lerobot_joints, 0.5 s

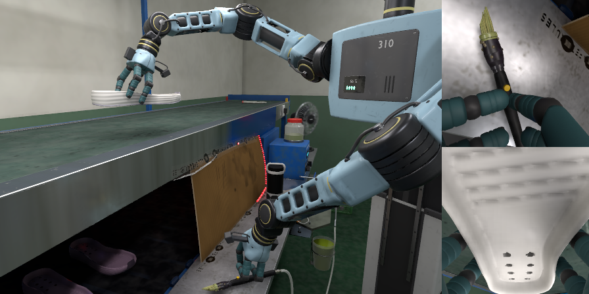R joints -38 133 25 77 -47 53 78, 613 -387 1188, 43 14 -89, -29 96 1, 76, tips 19 -42 131, 19 50 132, -19 45 131, -19 -39 131. L joints 55 0 -117 66 -127 25 -13, 376 -132 742, 14 -48 -86, -29 -85 43, 0, tips 1 -1 132, 19 -13 106, -19 -13 105, -19 12 106. Torso joints 799. Camera 718 503 1220, -39 -90 -21, -92 40 0
{"right_j1.pos": -38.0, "right_j2.pos": 132.9, "right_j3.pos": 25.3, "right_j4.pos": 76.9, "right_j5.pos": -47.1, "right_j6.pos": 53.0, "right_j7.pos": 77.7, "right_grip.pos": 68, "right_thumb_x.pos": 18.5, "right_thumb_y.pos": -41.9, "right_thumb_z.pos": 130.8, "right_index_x.pos": 18.6, "right_index_y.pos": 50.5, "right_index_z.pos": 131.6, "right_middle_x.pos": -18.6, "right_middle_y.pos": 44.7, "right_middle_z.pos": 131.4, "right_ring_x.pos": -18.6, "right_ring_y.pos": -38.8, "right_ring_z.pos": 131.2, "left_j1.pos": 55.4, "left_j2.pos": 0.2, "left_j3.pos": -117.5, "left_j4.pos": 65.8, "left_j5.pos": -127.5, "left_j6.pos": 24.9, "left_j7.pos": -13.2, "left_grip.pos": 0, "left_thumb_x.pos": 1.1, "left_thumb_y.pos": -1.0, "left_thumb_z.pos": 132.4, "left_index_x.pos": 18.6, "left_index_y.pos": -12.8, "left_index_z.pos": 105.7, "left_middle_x.pos": -18.6, "left_middle_y.pos": -12.9, "left_middle_z.pos": 105.0, "left_ring_x.pos": -18.6, "left_ring_y.pos": 12.5, "left_ring_z.pos": 105.6, "t1.pos": 798.5}

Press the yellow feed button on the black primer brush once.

{"right_j1.pos": -38.0, "right_j2.pos": 132.9, "right_j3.pos": 25.3, "right_j4.pos": 76.9, "right_j5.pos": -47.1, "right_j6.pos": 53.2, "right_j7.pos": 77.7, "right_grip.pos": 55, "right_thumb_x.pos": 18.6, "right_thumb_y.pos": -19.0, "right_thumb_z.pos": 127.3, "right_index_x.pos": 18.6, "right_index_y.pos": 11.7, "right_index_z.pos": 127.6, "right_middle_x.pos": -18.6, "right_middle_y.pos": 6.9, "right_middle_z.pos": 124.4, "right_ring_x.pos": -18.6, "right_ring_y.pos": -2.3, "right_ring_z.pos": 120.5, "left_j1.pos": 59.2, "left_j2.pos": 9.1, "left_j3.pos": -115.0, "left_j4.pos": 82.0, "left_j5.pos": -134.7, "left_j6.pos": 30.9, "left_j7.pos": -6.4, "left_grip.pos": 0, "left_thumb_x.pos": 1.1, "left_thumb_y.pos": 0.0, "left_thumb_z.pos": 132.3, "left_index_x.pos": 18.6, "left_index_y.pos": -13.1, "left_index_z.pos": 106.0, "left_middle_x.pos": -18.6, "left_middle_y.pos": -13.2, "left_middle_z.pos": 105.7, "left_ring_x.pos": -18.6, "left_ring_y.pos": 12.8, "left_ring_z.pos": 105.7, "t1.pos": 798.7}
